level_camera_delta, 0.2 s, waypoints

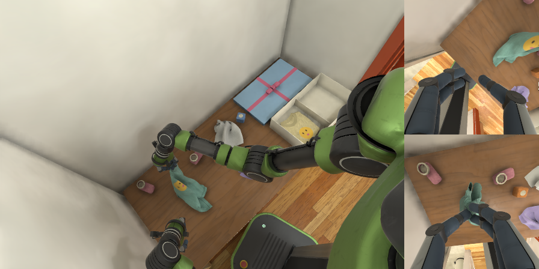R -298 1023 350, 0 100 -1, 79 1 61, 0, tips 0 -9 145, 12 3 147, -12 3 146. L -215 962 58, 0 100 0, 8 0 100, 24, tips 0 21 145, 12 -20 146, -12 -20 146. Base. Camera 1257, -13 89 43, 99 15 0

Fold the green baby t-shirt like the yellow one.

R494504504501500500501t500523487i500482490m500483491 L508502494500499500501t500500500i500500500m500500500 B500500500
